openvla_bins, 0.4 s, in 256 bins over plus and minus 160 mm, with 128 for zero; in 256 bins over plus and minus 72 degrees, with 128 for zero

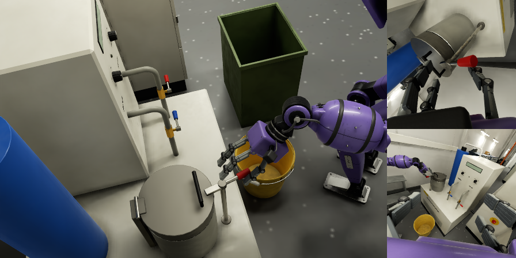R 288 -750 1182, -51 85 -16, -82 -43 37, 128. L 121 126 1013, -57 68 47, 82 43 37, 79. Camera 1701, -12 -59 -80

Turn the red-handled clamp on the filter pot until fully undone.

128 128 128 128 128 128 255 107 111 151 141 113 117 156
